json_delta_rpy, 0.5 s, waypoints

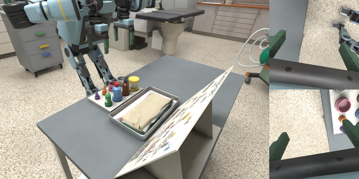R 438 -296 208, 0 -2 -100, 100 0 0, 110. L 441 -104 211, 0 0 -100, -100 1 0, 110. Base. Camera 1064 -809 472, -51 67 -54, 79 62 3

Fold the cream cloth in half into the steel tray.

{"right": {"position": {"x": -1.2, "y": 0.6, "z": 0.8}, "rotation": {"roll": 0.0, "pitch": -0.1, "yaw": 0.0}}, "left": {"position": {"x": -1.4, "y": 0.5, "z": 0.7}}, "base": {"forward": -0.3, "left": 0.1, "turn_left": 0.0}}
